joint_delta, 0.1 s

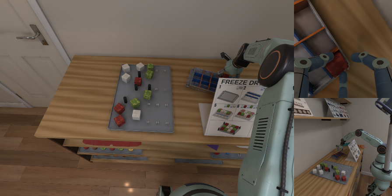R joints 13 55 66 2 30 59, 721 -165 61, 40 -9 -91, 24 -95 20, 43, tips 0 -30 147, 23 13 146, -27 16 147. Torso joints 318. Base. Camera 39 221 698, 55 9 -83, 16 -99 0

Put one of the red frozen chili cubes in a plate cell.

R500499500500500500496t500500500i499500500m502499500 B500500500
